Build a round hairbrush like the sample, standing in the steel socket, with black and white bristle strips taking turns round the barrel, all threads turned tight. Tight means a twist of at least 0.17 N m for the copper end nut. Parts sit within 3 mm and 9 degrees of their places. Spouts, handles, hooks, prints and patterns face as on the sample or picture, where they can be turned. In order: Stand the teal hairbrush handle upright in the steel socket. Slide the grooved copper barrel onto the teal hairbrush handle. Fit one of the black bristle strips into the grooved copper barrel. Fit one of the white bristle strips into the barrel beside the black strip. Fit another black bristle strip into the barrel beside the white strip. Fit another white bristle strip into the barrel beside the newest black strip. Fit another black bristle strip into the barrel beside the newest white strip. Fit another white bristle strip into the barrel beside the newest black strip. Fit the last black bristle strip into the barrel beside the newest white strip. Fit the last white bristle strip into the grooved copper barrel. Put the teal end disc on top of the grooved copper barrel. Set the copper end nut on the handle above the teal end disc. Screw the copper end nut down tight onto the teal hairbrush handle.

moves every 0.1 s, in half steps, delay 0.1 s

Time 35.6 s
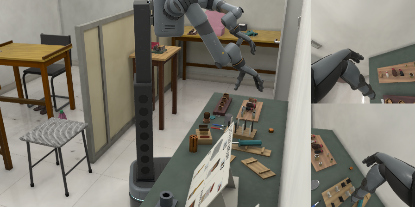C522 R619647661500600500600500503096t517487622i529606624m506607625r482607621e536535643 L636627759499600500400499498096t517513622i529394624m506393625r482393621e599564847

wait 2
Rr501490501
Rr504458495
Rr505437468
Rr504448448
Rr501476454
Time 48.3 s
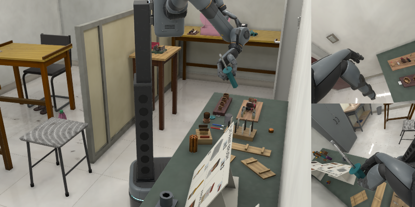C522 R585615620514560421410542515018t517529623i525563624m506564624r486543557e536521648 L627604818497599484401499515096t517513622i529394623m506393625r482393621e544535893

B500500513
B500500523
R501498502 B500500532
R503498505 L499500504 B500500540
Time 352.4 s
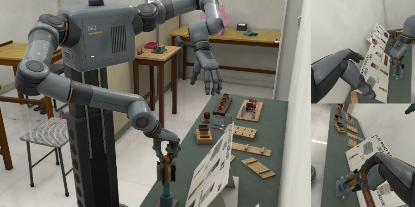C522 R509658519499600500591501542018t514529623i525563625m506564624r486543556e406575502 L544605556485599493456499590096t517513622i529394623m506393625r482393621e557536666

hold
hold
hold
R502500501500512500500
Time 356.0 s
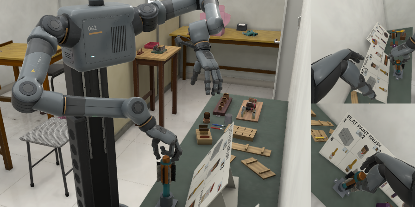C522 R509658519500600500598500481039t517519623i526574624m506575624r487540566e397593511 L544605556485599493456499590096t517513622i529394623m506393625r482393621e557536666

Rr500500501
hold
R500494500
R500486500e500486492
R496470501
R490452505
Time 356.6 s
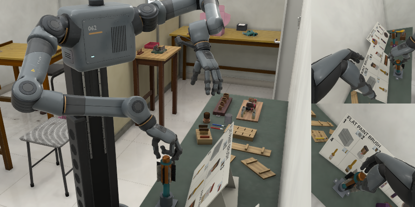C522 R509656519500600500598500481039t517519623i526574624m506575624r487540567e397590510 L544605556485599493456499590096t517513622i529394623m506393625r482393621e557536666

R476442511
R457440518
R443448522
R442456524
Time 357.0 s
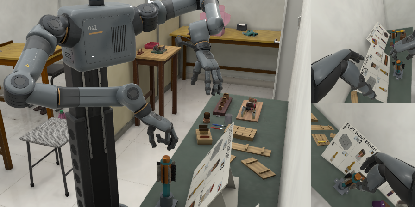C522 R504645521500600500598500481039t517519623i526574624m506575624r487540567e392586508 L544605556485599493456499590096t517513622i529394623m506393625r482393621e557536666

R452468519
R469480513
R485490508
hold
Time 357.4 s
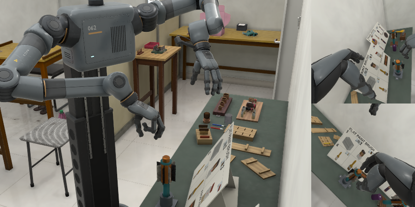C522 R493637526500600500598499481039t517519623i526574624m506575624r487540567e381581508 L544605556485599493456499590096t517513622i529394623m506393625r482393621e557536666

hold
hold
hold
hold
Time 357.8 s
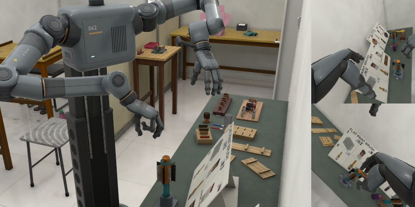C522 R493637526500600500598500481039t517519623i526574624m506575624r487540567e381581508 L544605556485599493456499590096t517513622i529394623m506393625r482393621e557536666

hold
hold
hold
hold
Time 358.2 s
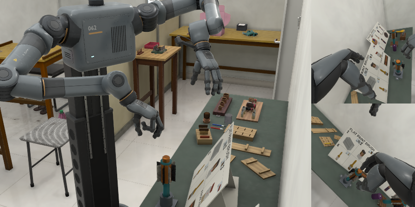C522 R493637526500600500598500481039t517519623i526574624m506575624r487540567e382581508 L544605556485599493456499590096t517513622i529394623m506393625r482393621e557536666

hold
hold
hold
hold
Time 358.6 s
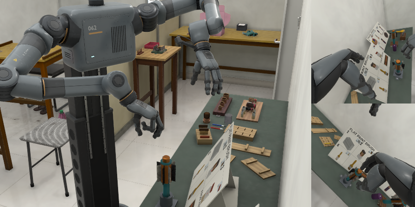C522 R493637526500600500598500481039t517519623i526574624m506575624r487540567e382581508 L544605556485599493456499590096t517513622i529394623m506393625r482393621e557536666

done
